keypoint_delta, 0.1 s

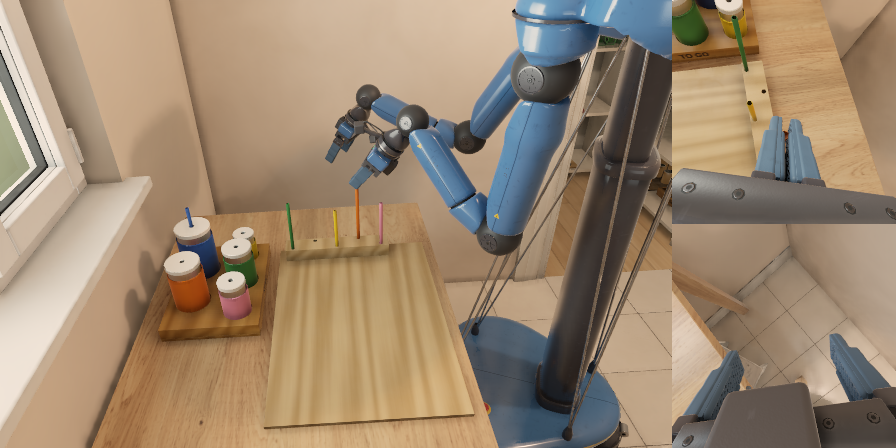R -31 703 1488, -45 87 18, 47 6 88, 94. L 21 615 1125, -59 78 20, 31 0 95, 7. Base. Camera 1587, -3 55 83, 100 5 0

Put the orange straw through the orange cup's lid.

R500500500 L490467487494501488501501501 B500500500
